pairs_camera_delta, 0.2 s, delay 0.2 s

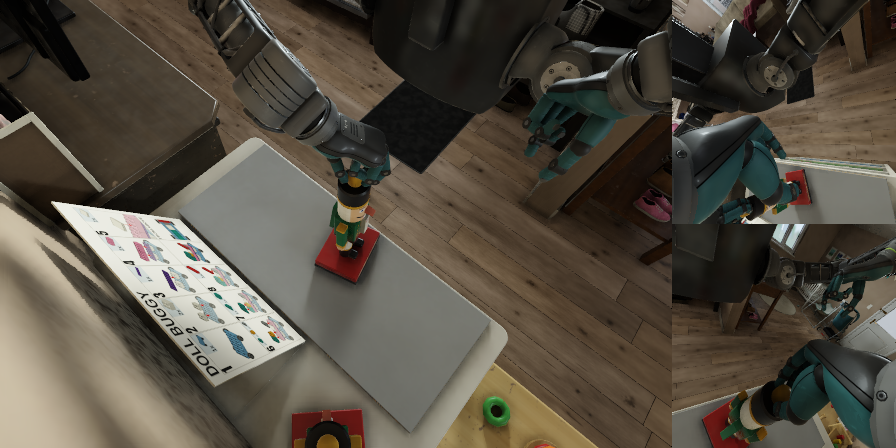R 33 -78 620, -1 48 88, 100 0 2, 17, tips 13 28 124, 24 60 125, 6 62 125, -10 43 56. L 279 -88 528, -32 68 66, -2 70 -72, 25, tips 15 -20 124, 15 -75 126, 6 -44 74, -10 -40 66. Base. Camera 817, 2 -48 -88

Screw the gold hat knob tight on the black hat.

R: position x=+0 y=+2 z=+1 rotation rx=-0.2 ry=+8.1 rz=+15.0 grip=-15 thumb thumb_x=+6 thumb_y=+22 thumb_z=-7 index index_x=-2 index_y=-10 index_z=-3 middle middle_x=+0 middle_y=-12 middle_z=-5 ring ring_x=+0 ring_y=+1 ring_z=-1 | L: grip=-1 thumb thumb_x=+0 thumb_y=+0 thumb_z=+0 index index_x=+0 index_y=+0 index_z=+0 middle middle_x=+0 middle_y=+0 middle_z=+0 ring ring_x=+0 ring_y=+0 ring_z=+0
